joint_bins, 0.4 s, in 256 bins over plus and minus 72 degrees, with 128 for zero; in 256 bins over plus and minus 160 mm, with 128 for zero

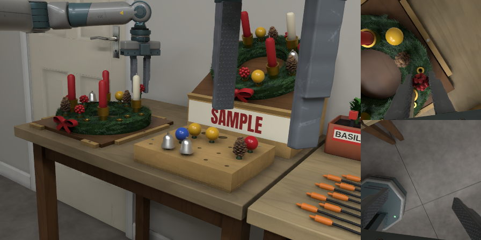R joints -19 125 26 120 -60 77 -140, 456 -393 269, 0 0 -100, 0 -100 0, 128. L joints 85 65 -80 85 -92 95 -64, 611 532 112, 0 -1 -100, 99 11 0, 30. Torso joints 614. Base. Camera 244 -697 358, 38 89 -26, 92 -38 4

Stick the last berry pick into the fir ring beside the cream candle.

128 128 128 128 128 128 128 255 122 128 127 128 126 121 128 0 128 128 128 128
